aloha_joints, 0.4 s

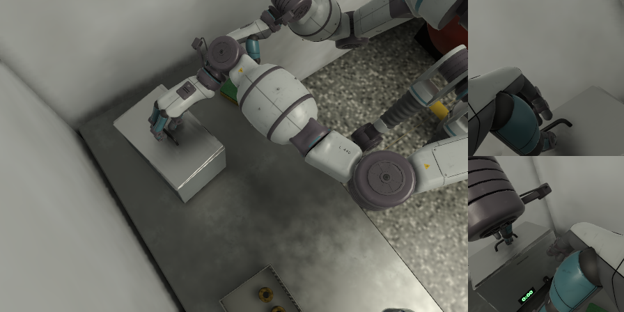R joints 18 22 29 139 35 -81 63, 571 -387 207, 55 53 -65, 70 -72 0, 119, tips 21 -13 152, 30 129 154, 6 129 154. L joints 104 -13 -90 70 16 -91 92, 806 -359 218, 45 6 -89, -88 -13 -45, 21, tips 21 -37 153, 29 -79 155, 6 -79 155. Torso joints 471. Camera 880 63 1129, -18 -27 -95, -83 56 0
[1.817, -0.227, -1.565, 1.225, 0.285, -1.582, 1.599, 0.17, 0.021, -0.037, 0.153, 0.029, -0.079, 0.155, 0.006, -0.079, 0.155, 0.322, 0.381, 0.505, 2.433, 0.617, -1.411, 1.093, 1.00, 0.021, -0.013, 0.152, 0.030, 0.129, 0.154, 0.006, 0.129, 0.154, 0.471]

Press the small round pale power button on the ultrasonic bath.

[1.882, -0.147, -1.530, 1.419, 0.316, -1.663, 1.581, 0.18, 0.021, -0.037, 0.153, 0.029, -0.079, 0.155, 0.006, -0.079, 0.155, 0.304, 0.281, 0.398, 2.371, 0.246, -1.280, 1.109, 0.79, 0.021, 0.002, 0.154, 0.030, 0.116, 0.155, 0.006, 0.113, 0.154, 0.471]
